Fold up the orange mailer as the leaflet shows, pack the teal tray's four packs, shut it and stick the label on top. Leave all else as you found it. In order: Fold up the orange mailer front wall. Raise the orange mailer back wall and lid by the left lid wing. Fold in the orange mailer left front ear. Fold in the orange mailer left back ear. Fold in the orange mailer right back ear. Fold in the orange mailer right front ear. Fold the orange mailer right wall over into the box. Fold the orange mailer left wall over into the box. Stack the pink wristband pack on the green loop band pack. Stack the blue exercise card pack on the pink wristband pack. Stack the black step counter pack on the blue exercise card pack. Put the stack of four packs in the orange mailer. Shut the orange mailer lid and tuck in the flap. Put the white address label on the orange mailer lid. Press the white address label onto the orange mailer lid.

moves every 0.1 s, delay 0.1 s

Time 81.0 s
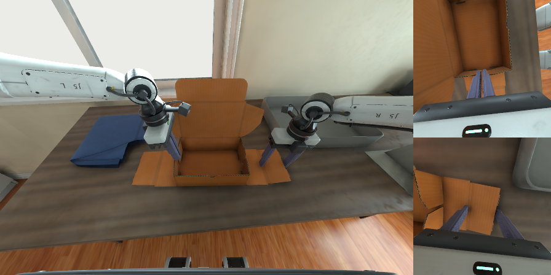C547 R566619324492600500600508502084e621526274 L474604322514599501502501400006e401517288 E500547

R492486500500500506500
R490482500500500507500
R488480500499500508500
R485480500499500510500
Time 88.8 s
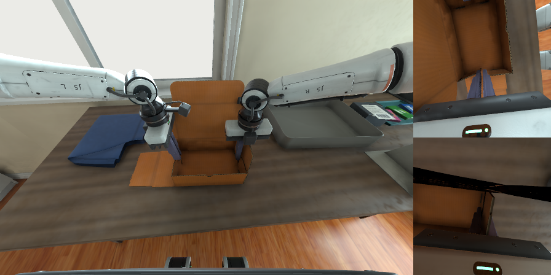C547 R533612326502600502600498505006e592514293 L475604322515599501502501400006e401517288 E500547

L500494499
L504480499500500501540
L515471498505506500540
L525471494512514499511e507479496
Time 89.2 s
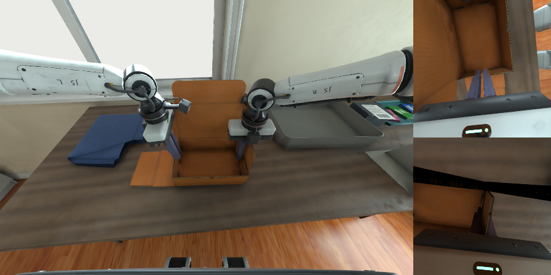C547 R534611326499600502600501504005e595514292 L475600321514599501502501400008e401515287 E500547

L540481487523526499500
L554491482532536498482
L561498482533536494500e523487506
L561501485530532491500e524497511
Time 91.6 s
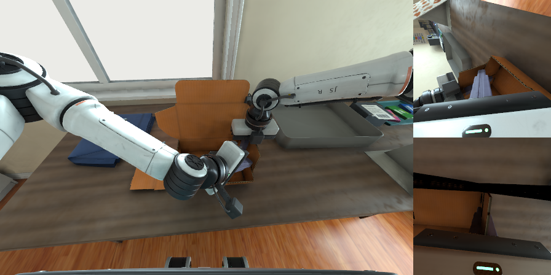C547 R536612327497600502600503505006e597514291 L535597311563559549453580464000e426529300 E500547

L504523498
L503521498
L504520498
L504517498
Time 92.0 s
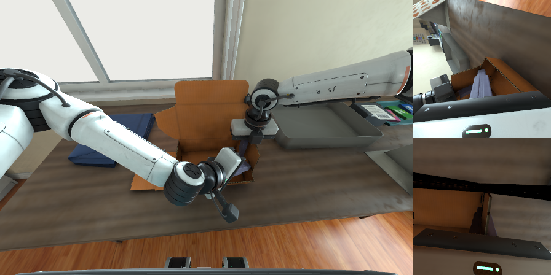C547 R536612327499600502600501505006e596514292 L534601311565558550454581465000e425534301 E500547

L507506499
L509492501
L509481502e508476499
L504472502500502500510
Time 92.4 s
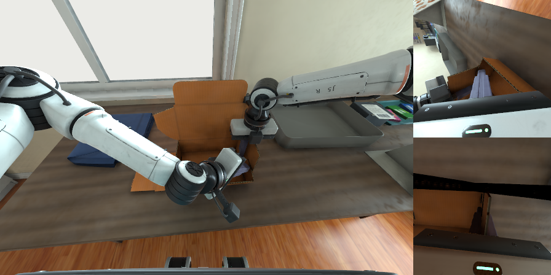C547 R535611327499600502600501505006e595514291 L534602310562562548451578462000e427532300 E500547

L476471502501503500507
L446480503500503502528e439471477
L442492504497506507500e447462470
L457498505496508511500e473451471
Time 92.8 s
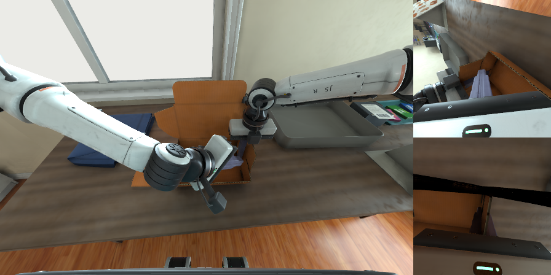C547 R535612327500600502600500504005e594514292 L523593311562564546447577463008e415520295 E500547

L466500506495509513500e495443471
R501508498498501500507 L466500506494510514500e512435468
L468499506495509513528e528435467
L477498506496506510500e534448472
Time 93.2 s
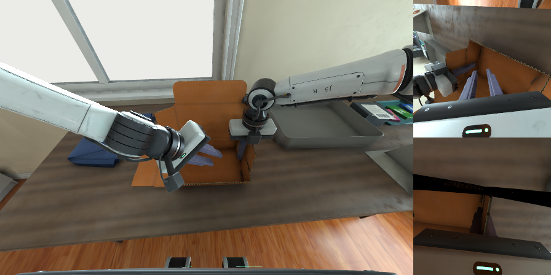C547 R535612327500600502600500504005e594514292 L506593312554577532430563467028e409496282 E500547

L484498508498504508500e519474484
L486499508499504507500
L485501505498504507500
L484501503497505507500
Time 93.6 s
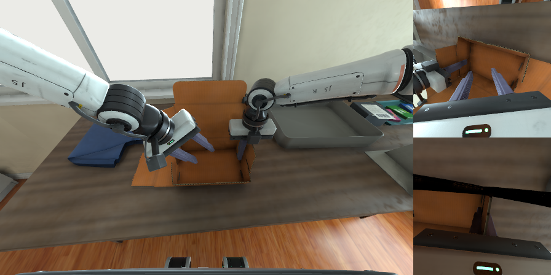C547 R534612327500600502600500504006e594514292 L498591315547585526420553471056e415485275 E500547

L485500503497505507500
L485501503497505507500
L485501503498505507500
L485500504498504507500
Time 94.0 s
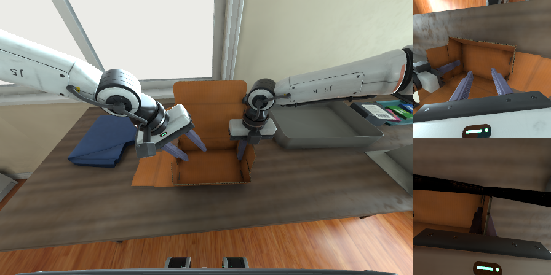C547 R535612327500600502600500504006e594514292 L491591316539590519413543475056e406492277 E500547

L485500504498504507500
L475501506496507510523
L450502510493513519500e490516505
L429507512492516523528e482527506
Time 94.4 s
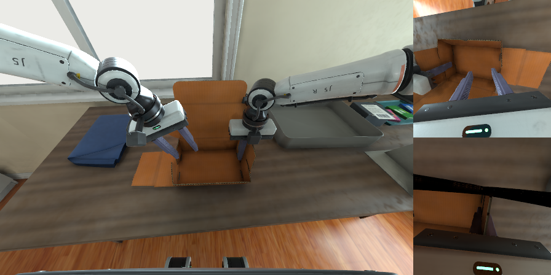C547 R535612327500600502600500504006e594514292 L483591318529595513407531481056e404494277 E500547

L423517509494512517500e469534499
L429530505497506510500e462539492
L444542501499502505500e466540490
L462546500e476538493
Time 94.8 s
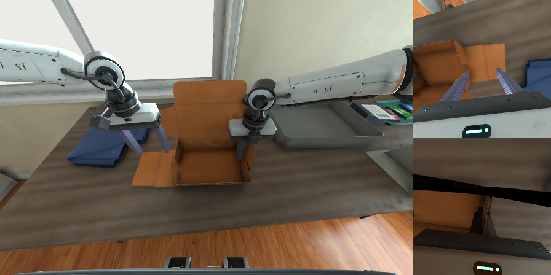C547 R535612327500600502600500504006e594514292 L452598321507600501400507497084e391508276 E500547

L481539500500500501500
L494527501
L500514501
hold
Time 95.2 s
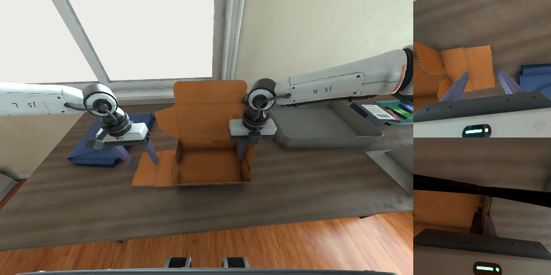C547 R535612327500600502600500504006e594514292 L442614321506600500400506497084e385520275 E500547

hold
hold
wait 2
L501499501
hold
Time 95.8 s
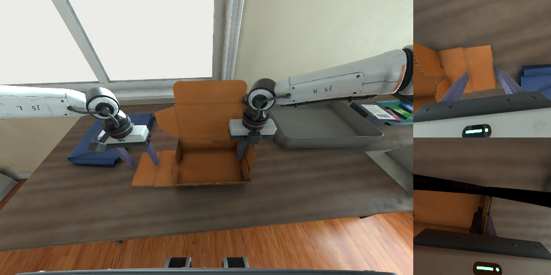C547 R535612327500600502600500504006e594514292 L442615321505600500400505497084e385520275 E500547

hold
L500501500
hold
L500500501
L501489501
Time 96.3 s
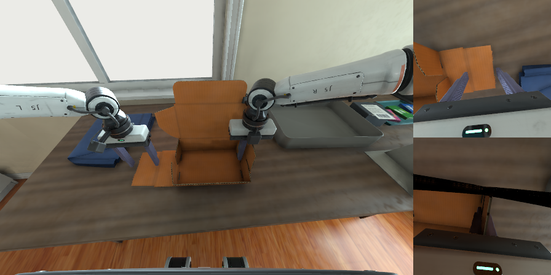C547 R535612327500600502600500504006e594514292 L442615320505600500400505497084e385520275 E500547

L504475500500499500500
L509466498500489500500
L515462496500477499500
L521466494500466498500e505479496
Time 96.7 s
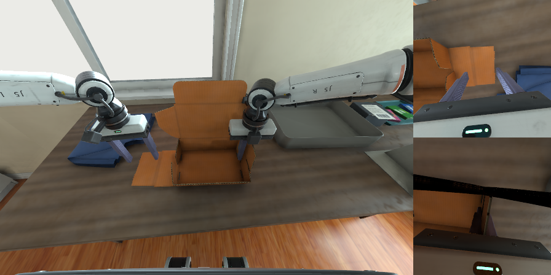C547 R535612327500600502600500504006e594514292 L445603320506600502401506485084e385517274 E500547

L525474492501458497500e510478499
L528482493499453497500e513480503
L529488495497451496500e518482508
L532496499495451495500
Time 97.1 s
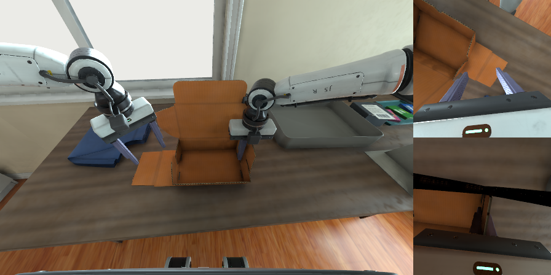C547 R535612327500600502600500504006e594514292 L456592317507600506430509429084e389508274 E500547

L534503502493452494497
L533507504492457494500
L529508504492464494500e521498514
L519511503495477496500
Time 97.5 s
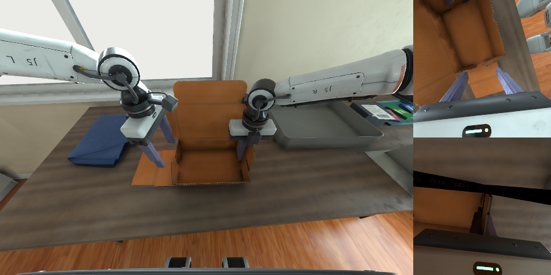C547 R534612327500600502600500503006e594514292 L470594317512599502490503401084e399504280 E500547

L507516502498491498500
L501517501
L499514501500500500489
L500510502
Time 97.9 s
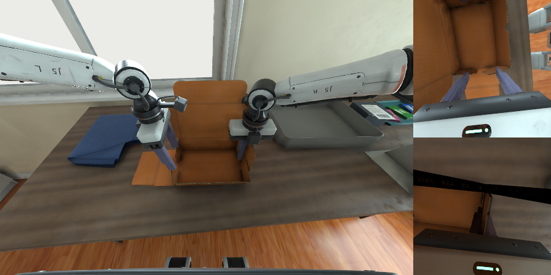C547 R535612327500600502600500503006e594514292 L473599318514599500505500400071e403505284 E500547

L500509503500501500488
L500510502
L500508503500500500489
L501508502
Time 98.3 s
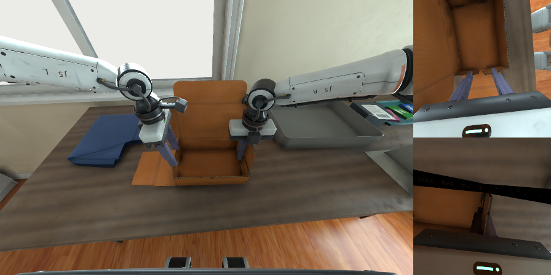C547 R534612327500600502600500503006e594514292 L473601319514599500504500400047e403506285 E500547

L501507503500500501490
L501508503
L500507504500501500496
L500507504
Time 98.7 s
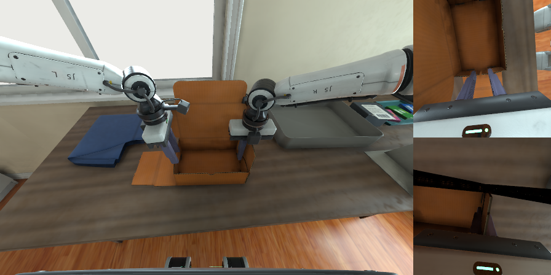C547 R535612327500600502600500503006e594514292 L474602320514599500504499400032e404507286 E500547

L500509506501500500500
hold
L500508505
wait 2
R500503499498500500534
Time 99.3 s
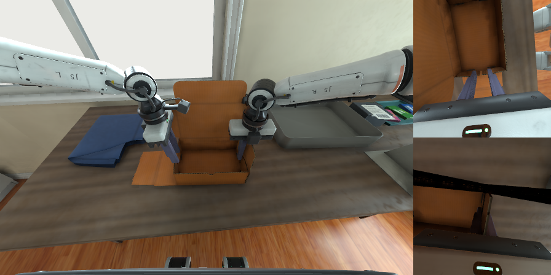C547 R535612327500600502600500503006e594514292 L474603321514599499504498400033e405508287 E500547

R498499500498500500540
R498496501498500500540
R498495500498500500540
R500498501498500500540
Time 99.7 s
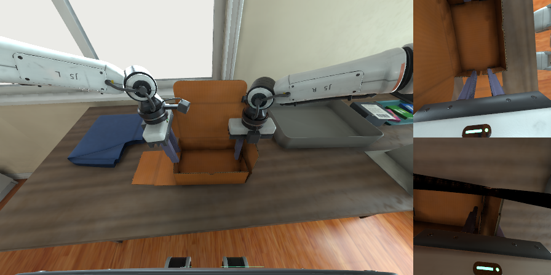C547 R534611327500600501600500504038e594513292 L474603321514599499504498400032e405508286 E500547

R500499500499500502538
R503495496499500514500
R506489493499500526500
R510485494499500532500
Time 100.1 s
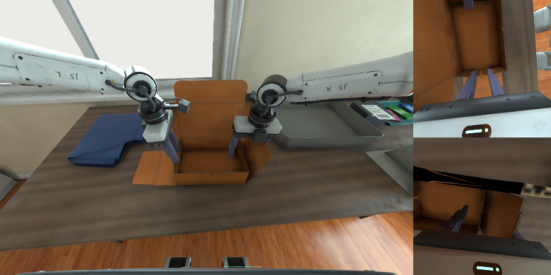C547 R535608325486599500599514504084e600515289 L474603321514599499504498400032e405508286 E500547

R510482499499500532500
R511482501499500528500
R513483502499500524500
R512484502499500517500
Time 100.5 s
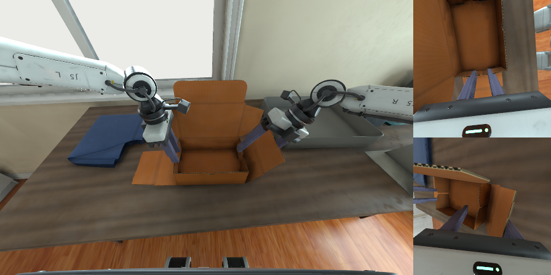C547 R539601324445583499583555503084e623528272 L474603321514599499504499400032e405508286 E500547

R508486502499500511500
R497491501499500502500e500494499
R487494501500500494500
R476493500500500489500
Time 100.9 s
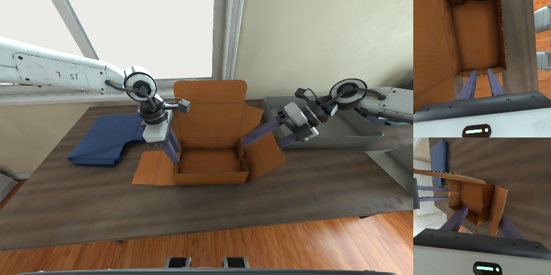C547 R541595325436577498577564503084e628531266 L474603321514599499504499400032e404508286 E500547

R471493500500500487500
R471496500500500487500
R475499500500500488496
R483501500500500491500
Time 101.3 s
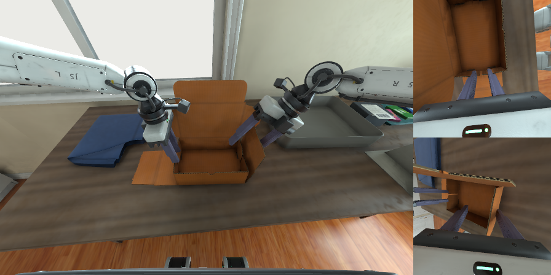C547 R529592324451587498587549503084e619522275 L474603321514599499504499400032e405508286 E500547

R491502501500500495500
R497502501500500498500
hold
hold
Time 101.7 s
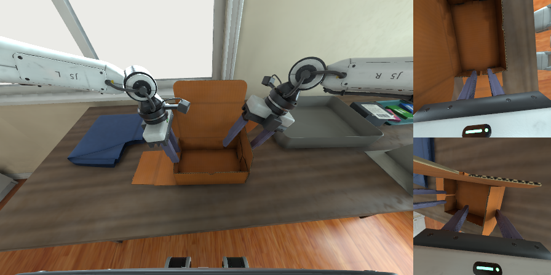C547 R526593324458591499591542503080e613518280 L474603321514599499504499400032e405508286 E500547

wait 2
R498496502
R496490502
R493487502
R491489501
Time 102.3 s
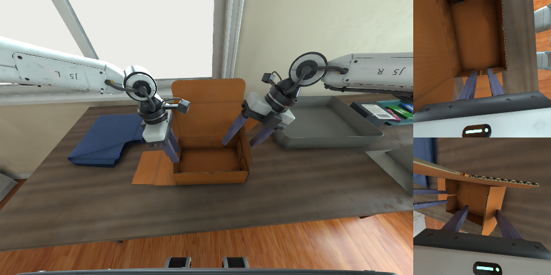C547 R525590324458591499591542503080e613517280 L474603321514599499504499400032e405508286 E500547

R489495501
R489501501500500501496e493495504
R490506500e495499504
R492508500500500502490e500504502
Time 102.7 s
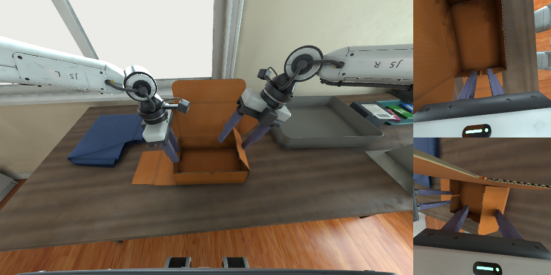C547 R521588324458591499591542503081e610515282 L474603321514599499504499400032e405508286 E500547

R495511500500500503500e502507501
R498512501499500504480e504509500
R502513501499500504500
R506514501500500503470
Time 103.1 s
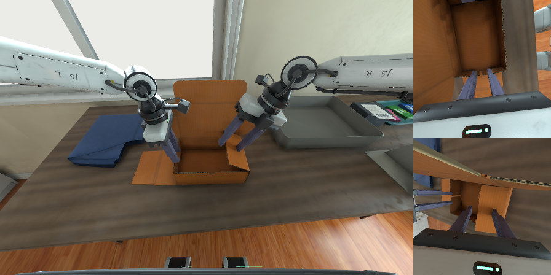C547 R520592324455589499589545503060e610517283 L474603321514599499504499400032e405508286 E500547

R513514501
R515512501500500501469
R516512501
R513510501
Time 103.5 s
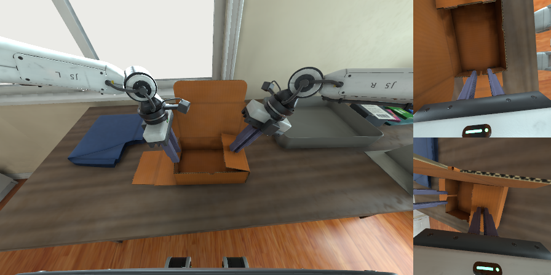C547 R525596324453588499588547503005e614521280 L474603321514599499504499400032e405508286 E500547

R509508501499500497500
R505506501499500496500
hold
R502503501
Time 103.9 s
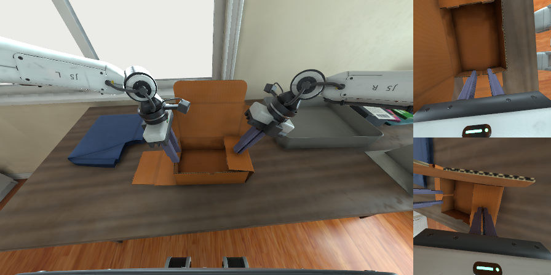C547 R528598324455589499589545503006e615521279 L474603321514599499504499400032e405508286 E500547

R502503501500500499504
R501503501500500499504
R500503501500500499504
R501503501500500500504
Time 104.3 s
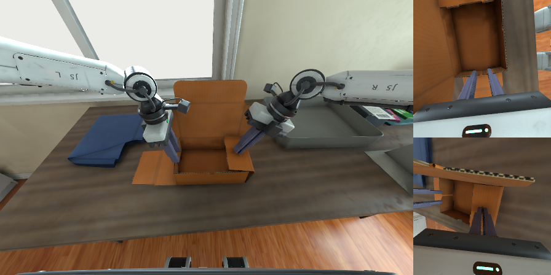C547 R528598324456590499590544503006e615521280 L474603321514599499504499400032e405508286 E500547

hold
hold
hold
R499504501499500487500
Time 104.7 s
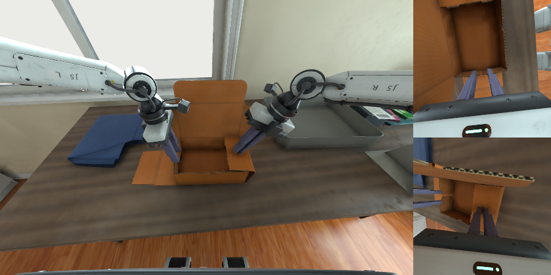C547 R528598324456590499590544503009e615521279 L474603321514599499504499400032e405508286 E500547

R498505502500500474513e455467526
R498505502501500469500e441463528
R502505502501500471518e441471523
R505502502500500478500
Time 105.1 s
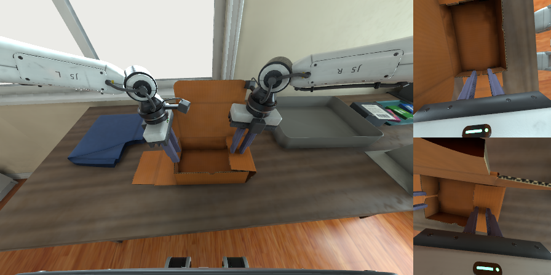C547 R527599325490599500599510503032e599510288 L474603321514599499504499400032e405508286 E500547

R508500502500500486516
R512501502
R512502501500500501513
R513503501500500504500
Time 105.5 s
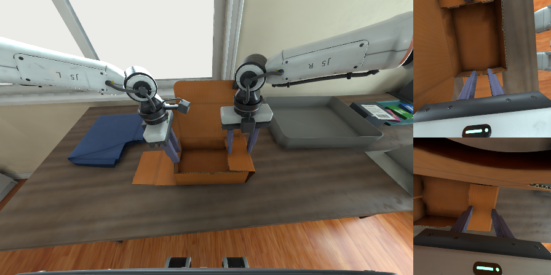C547 R531598325507600500600493503066e587505292 L474603321514599500504499400032e405508287 E500547

R510503501500500504500
R510504501500500505500
R509504501500500505500
R506504501499500503500
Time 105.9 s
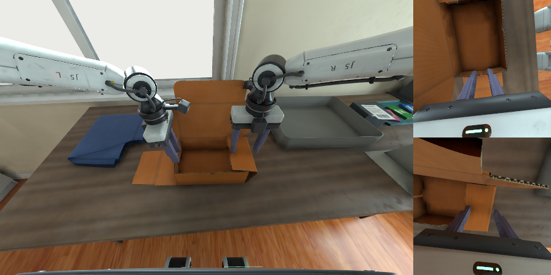C547 R534599325498600501600502503070e596507289 L474603321514599500504499400032e405508287 E500547

hold
hold
hold
R501505501500500513500
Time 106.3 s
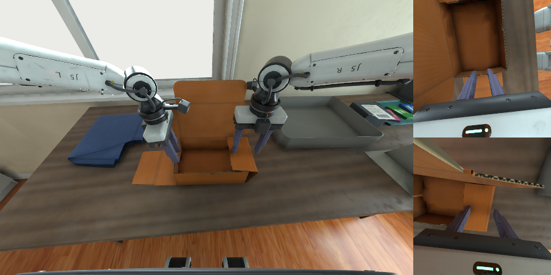C547 R535599325497600500600503503069e598508288 L474603321514599499504499400032e405508286 E500547

R501508501500500525500
R498507501499500519500
R491503500499500507497
R486501501
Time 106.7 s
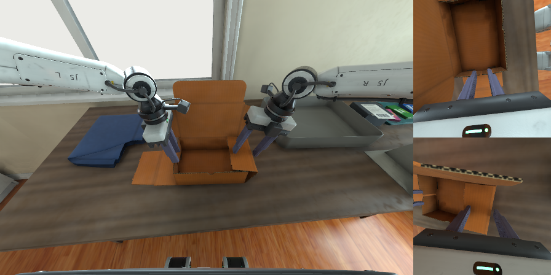C547 R534601325473596499596527503069e610517282 L474603321514599499504499400032e404508286 E500547

R486501500500500499496e488493507
R487502501500500495500
R487503501501500490496
R491509502501500488500
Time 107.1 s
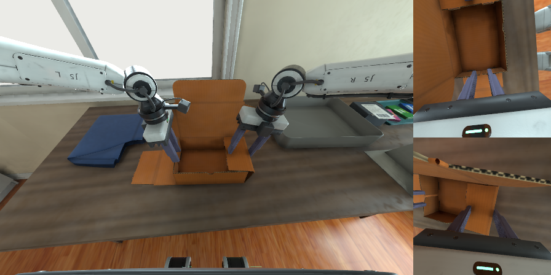C547 R530601325478598499598522503063e606514285 L474603321514599500504499400032e404508286 E500547

R495515502500500487492
R500519504500500485500
R503519505500500484489
R507517505501500487500
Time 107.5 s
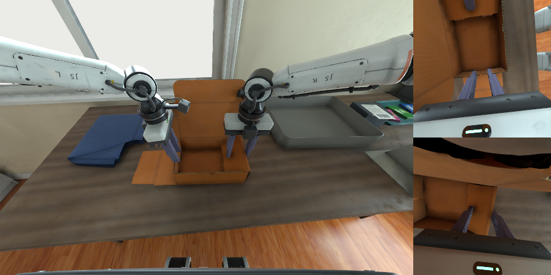C547 R529606326500600500600500503047e592510292 L474603321514599500504499400032e405508286 E500547

R508515505501500491490
R509512505500500493500
R507511504500500495490
R508508503500500497465
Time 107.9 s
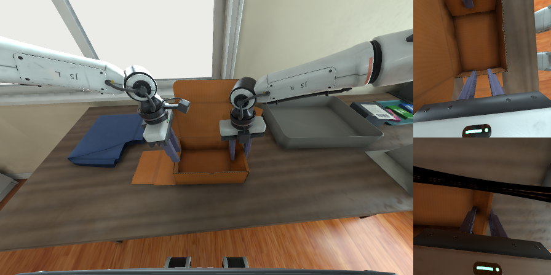C547 R532611327513599500599487503030e583511295 L474602321514599500504499400032e405508286 E500547

R507509503
R508509502
R508510502
R508510502500500497500
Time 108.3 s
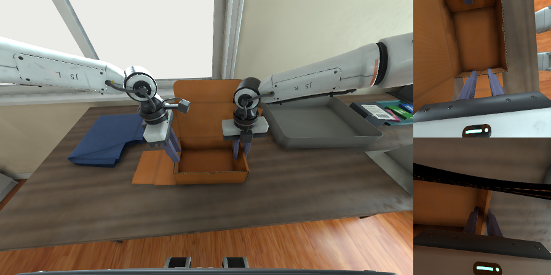C547 R533611327509600501600491504022e586512295 L474603322514599500504500400032e405508287 E500547

R507510502500500498500
R506510502500500500500
R505510502500500502500
R503509501500500502500
